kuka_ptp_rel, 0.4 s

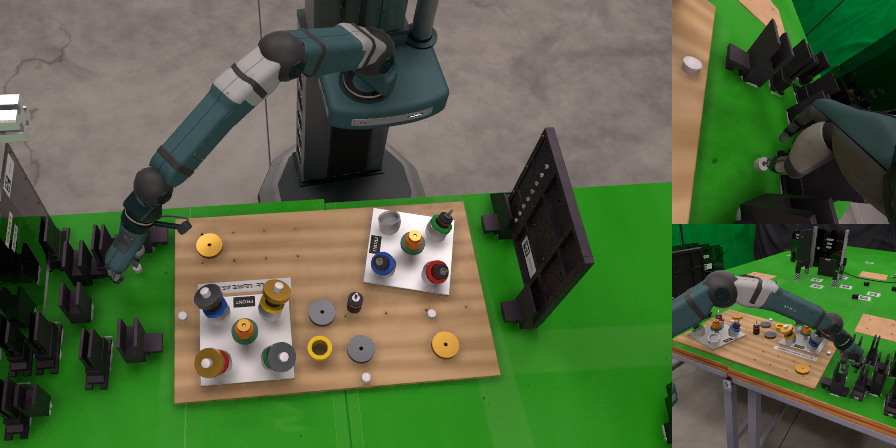R joints 58 49 67 26 -13, 450 -622 38, -10 -10 -99, 67 -74 1, 17, tips 15 24 124, 16 69 125, 6 44 74. Torso joints 486. Base. Camera 1157 -405 1448, -46 15 -88, 22 97 6

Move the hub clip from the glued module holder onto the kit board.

PTP_REL {A1 0.12, A2 -3.41, A3 6.18, A4 -3.04, A5 -3.29}
GRIP(16.3)
